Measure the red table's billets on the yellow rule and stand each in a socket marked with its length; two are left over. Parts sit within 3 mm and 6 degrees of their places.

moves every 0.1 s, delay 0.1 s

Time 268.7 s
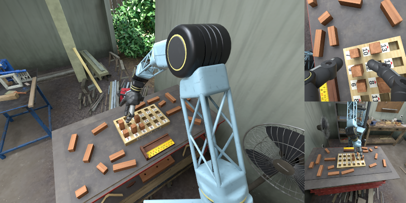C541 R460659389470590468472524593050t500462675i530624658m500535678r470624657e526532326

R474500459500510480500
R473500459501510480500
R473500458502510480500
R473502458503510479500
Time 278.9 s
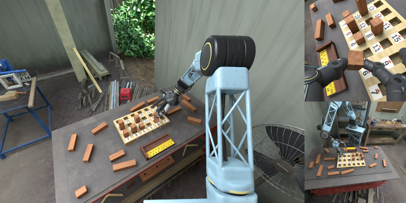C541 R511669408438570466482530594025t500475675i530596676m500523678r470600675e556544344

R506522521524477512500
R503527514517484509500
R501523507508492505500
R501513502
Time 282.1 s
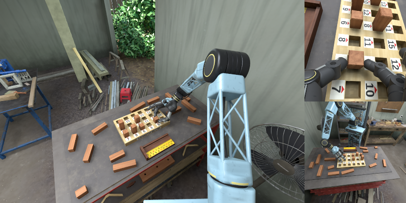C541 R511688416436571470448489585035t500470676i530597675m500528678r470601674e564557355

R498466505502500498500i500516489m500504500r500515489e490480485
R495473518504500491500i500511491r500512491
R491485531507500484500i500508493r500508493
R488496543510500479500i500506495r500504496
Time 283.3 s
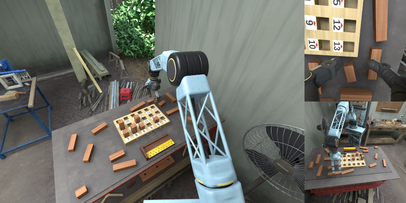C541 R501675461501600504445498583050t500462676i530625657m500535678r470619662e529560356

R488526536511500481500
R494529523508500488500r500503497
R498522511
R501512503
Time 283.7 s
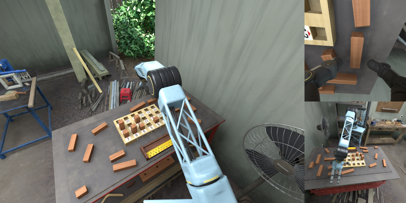C541 R497683476527595517445501583050t500462676i530625657m500535678r470624658e512577361

hold
hold
hold
hold
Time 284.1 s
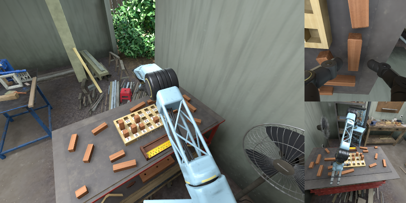C541 R497687477528594519444500583050t500462676i530625657m500535678r470625657e511579361

hold
R501505499t500502500m500499500
R503511499500501499500t500505500m500495500
R503519499t500508500m500492500
R501523500t500511500m500490500
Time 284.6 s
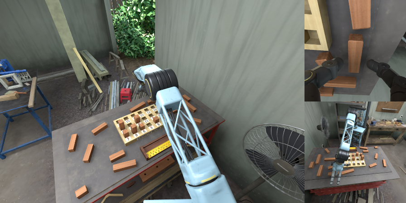C541 R497689477529594519445500584045t500465676i530625657m500533678r470625657e510580362

R501521499t500504500m500497500
R500514500t500507498i500497502m500489497r500497503
R500507500t500501500i500499500m500500501r500500501
Ri500501499m500500501
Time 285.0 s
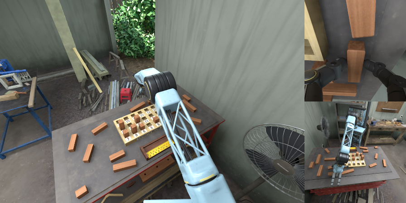C541 R497697477529594519445500584029t500472675i530623658m500524677r470624658e509584363

Rt500511497i500498502m500484495r500498501
Rt500523491i500495504m500466484r500495504
Rt500529487i500493506m500457477r500492506
Ri500492506m500459478r500493505
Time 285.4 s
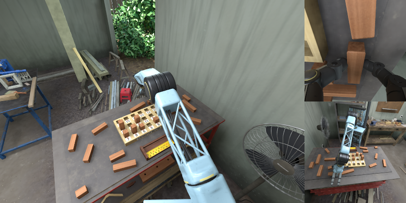C541 R497697477529594519445500584026t500474675i530620660m500523677r470617664e509584363

R500498499t500529488i500492506m500458478r500496503
R500492499i500492506r500499501
R501482497501502501500i500492505r500501499
R502463485502512505500i500492505r500501499e500468484
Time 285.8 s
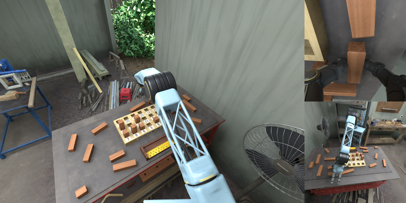C541 R497695476529594519445500584025t500475674i530611667m500524677r470608670e509583363

R503445472504522509500i500492505
R504442459504532512500i500492505r500496502
R506452451504539514500i500491504r500495503
R507465446503544515500i500494503r500495503
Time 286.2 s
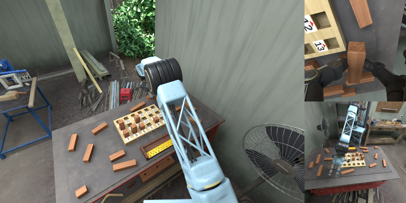C541 R499676464522596515477490597025t500475675i530601673m500524677r470606671e511565353

R506477441502548515500i500496502r500495503
R507489437500552515500
R507498435497555514500
R507500432495557514500
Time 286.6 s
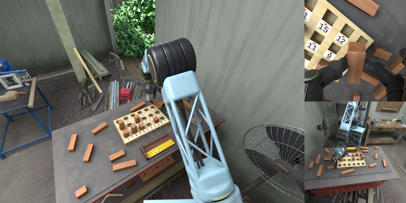C541 R501668440509599508547489588025t500475675i530596676m500524677r470601674e514545337

R508500431493558513500
R508500429491559511500
R508500429488559510500
R507501428486559509500
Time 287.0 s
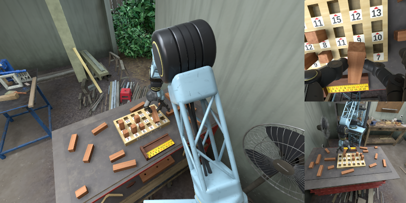C541 R504668411493600497597507525025t500475675i530596676m500524677r470601674e518532322

R508502429483559507500
R508506429481558505500
R507520435480553503500
R506537442481546502500
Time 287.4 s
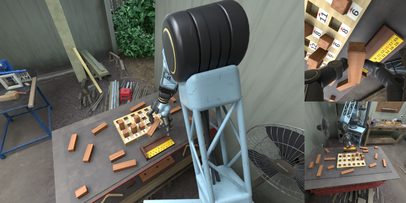C541 R507670382477597488582512443025t500475675i530596676m500524677r470601674e522523309

R504549461486531501500
R503552480492516501500e486522533
R502540493496506500500e488521530
R501525498e493514519
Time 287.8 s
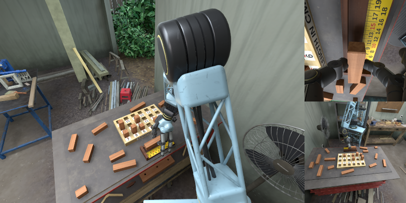C541 R508689368470594482554501416025t500475675i530596676m500524677r470601674e520527314

R500510500e498505508
R501503500e499502503
Re499499500
hold
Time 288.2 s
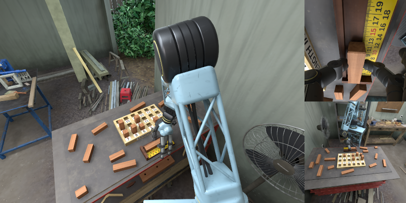C541 R508693368470594481553500415025t500475675i530596676m500524677r470601674e518530320

R499500500t500523491i500499500m500464484
R495500500t500509497m500485495
R492500500499500501500t500499500i500501500m500499500
R493500500498500500500i500501500m500500499
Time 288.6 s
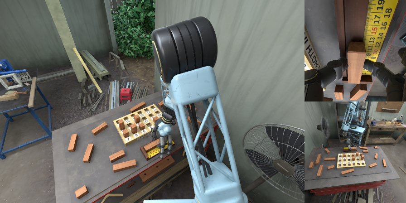C541 R507693368470593481553500415026t500475675i530595676m500524677r470601674e517531320

R497501501499500500500m500500499
Rt500500499m500500499
R501500500500500501500t500498500m500501500
R503500501498500504500t500497500m500502500
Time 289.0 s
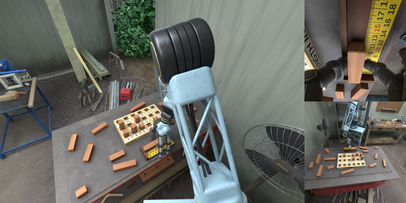C541 R506694368470593480553499416030t500473675i530596676m500527677r470601674e517531320

R506500503495500508500t500497500
R512501506491500514500t500498500i500502499r500502499e510519531
R517502509488500520500t500498500i500515492r500512492e507532544
R517503510488501521500t500498501i500520488m500501501r500518488e512535547
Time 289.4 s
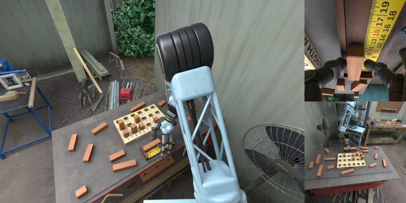C541 R509693370457586472553499416035t500470675i530597676m500528677r470602674e520535327

R513502508491501517500i500519487r500517488e520526537
R508500503495500511500i500514489m500501501r500512491
R503500501i500509492m500501500r500506494
Rt500499500i500506495r500504496
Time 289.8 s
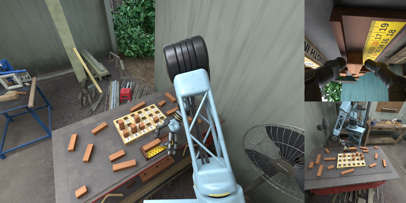C541 R513694372441572463553501415038t500468676i530620661m500530678r470621661e525545342

Rr500503497
hold
Rt500503500i500501499m500496500
R499500499499501501500t500505500m500495500r500501499
hold
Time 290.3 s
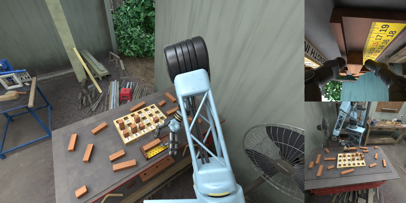C541 R513694372441572463553501415038t500468676i530624657m500529678r470624657e526546342

R499500499499500500500t500505500m500495500
Rt500505500m500495500
Rt500505499i500499501m500492498r500499501
Rt500516494i500495505m500475489r500495504
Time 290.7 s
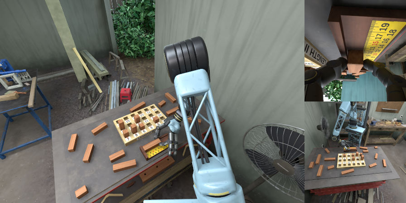C541 R512694372440571463553500415029t500473676i530625657m500525678r470625657e526546343

Rt500526488i500493506m500460479r500493506
R501497500t500527488i500493506m500460479r500492506
R501491501t500528488i500492506m500458478r500492506
R499476503504496503500t500529488i500492506m500456477r500492506
